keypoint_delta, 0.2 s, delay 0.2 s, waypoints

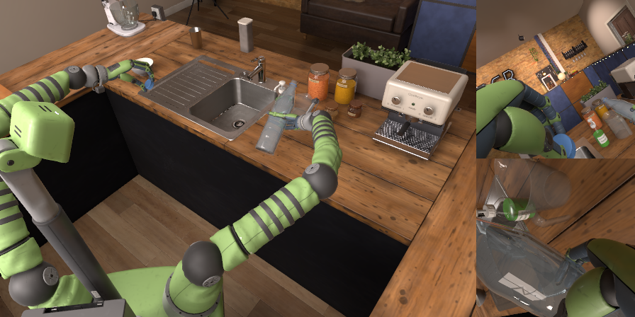R 75 915 1215, -88 0 47, 23 88 42, 71, tips 11 5 148, 23 91 144, 5 92 145. L -400 678 1150, 51 79 35, -65 62 -45, 32, tips 15 -19 147, 24 -66 144, 6 -65 144. Camera 1110, -6 69 72, 100 8 0

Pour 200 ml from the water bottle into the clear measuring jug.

R504497501503514508497489494t506529501i498466493m500481496 L501500499508492507490509495t501485501i498510497m500504498
